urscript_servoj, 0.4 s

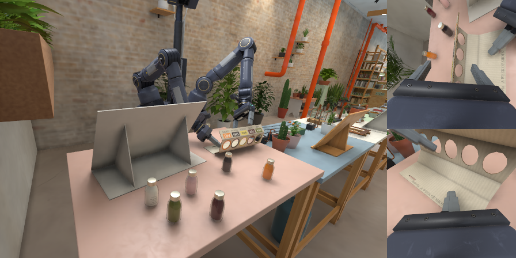R joints -43 79 -5 93 144 35 5, 409 285 17, 25 81 -53, 96 -29 0, 0. L joints 79 23 39 125 97 17 -37, 434 383 134, 75 -18 -63, -64 -42 -64, 100. Torso joints 584. Base. Camera 1294 115 403, -94 3 -33, 0 100 9
servoj([-0.7538, 1.3809, -0.0950, 1.6249, 2.5212, 0.6135, 0.0815]) # right
rq_move(255) # right
servoj([1.3763, 0.4070, 0.6819, 2.1848, 1.6843, 0.2945, -0.6416]) # left
rq_move(24) # left
set_torso([0.584])
set_base([0.000, 0.000, 0.0000])

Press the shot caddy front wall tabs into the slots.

servoj([-0.7546, 1.3877, -0.0958, 1.6205, 2.5189, 0.5953, 0.0858]) # right
servoj([1.1799, 0.3171, 0.4801, 2.0797, 0.9910, 0.4013, 0.2285]) # left
set_base([0.000, 0.000, 0.0001])
